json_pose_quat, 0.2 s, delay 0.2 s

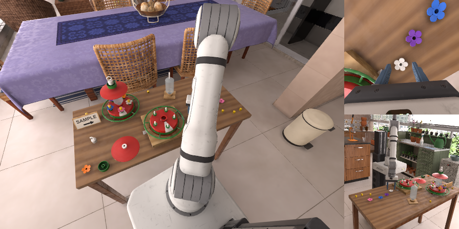R 403 -295 40, 1 0 -100, -66 -75 0, 54. Base. Head -31 52. Camera -12 112 740, 53 -32 -79, -51 -86 0
{"arm": {"position": [0.403, -0.295, 0.040], "rotation": [0.001, -0.936, 0.353, -0.004], "gripper": 0.054}, "base": [0.000, 0.000, 0.000], "head": [-0.540, 0.906]}

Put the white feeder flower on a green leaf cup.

{"arm": {"position": [0.401, -0.291, 0.018], "rotation": [0.001, -0.938, 0.348, -0.004]}, "head": [-0.538, 0.907]}
